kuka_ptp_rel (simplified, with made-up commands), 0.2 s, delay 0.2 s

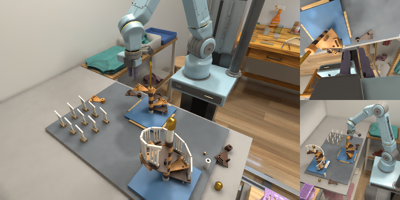R joints 27 20 9 118 -18 49 -27, 456 -140 180, 0 -1 -100, -1 -100 1, 19. Torso joints 502. Base. Camera 939 286 566, -63 -45 -64, -57 82 -1

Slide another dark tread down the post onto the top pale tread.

PTP_REL {A1 2.99, A2 4.75, A3 -1.33, A4 2.67, A5 1.26, A6 -8.71, A7 -0.73}
